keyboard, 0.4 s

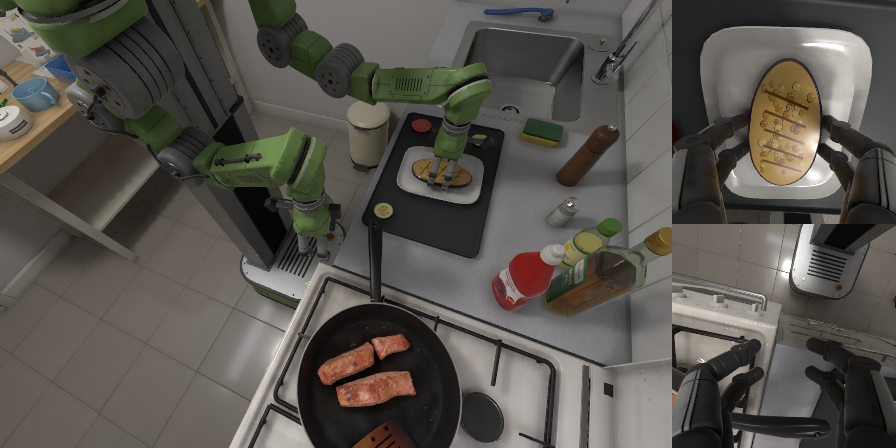R -86 583 310, 0 100 0, 15 0 99, 49, tips 18 -33 146, 18 33 146, -18 33 146, -18 -33 146. L 225 656 540, 0 100 0, -34 0 -94, 79, tips 18 49 147, 18 -46 146, -18 -48 146, -18 48 146. Base. Camera 681, -8 86 51, 100 9 0

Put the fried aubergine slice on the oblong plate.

L> r9 w1 z18 thumb 0 9 0 index 0 -14 0 middle 0 -13 0 ring 0 15 0
